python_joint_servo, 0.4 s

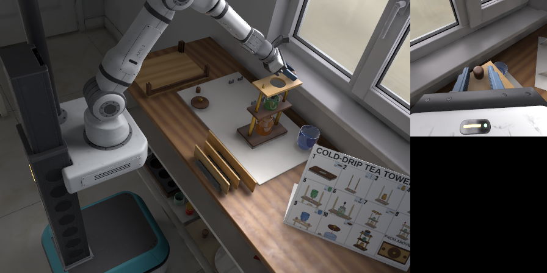R joints 6 28 104 -103 18 -63, 739 -143 1060, 72 -39 -58, -48 -88 0, 38. Torso joints 501. Base. Camera -242 -906 1884, 44 54 -71, 84 -53 11
arm.servo_j([0.109, 0.486, 1.812, -1.792, 0.322, -1.102])
arm.gripper.move(0.038)
torso.move(0.501)
base.move(0.000, 0.000, 0.000)

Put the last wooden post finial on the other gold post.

arm.servo_j([0.103, 0.452, 1.830, -1.738, 0.323, -1.155])
